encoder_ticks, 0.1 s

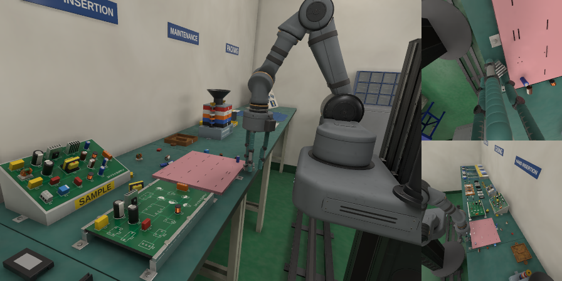R joints 89 -93 17 138 -7 29 -118, 310 -139 29, 0 0 -100, 91 42 0, 40. Torso joints 661. Base. Camera 152 669 353, 36 -89 -28, -92 -39 5
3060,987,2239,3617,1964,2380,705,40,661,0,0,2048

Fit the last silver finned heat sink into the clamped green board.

2999,978,2228,3591,1941,2423,649,37,661,0,0,2048
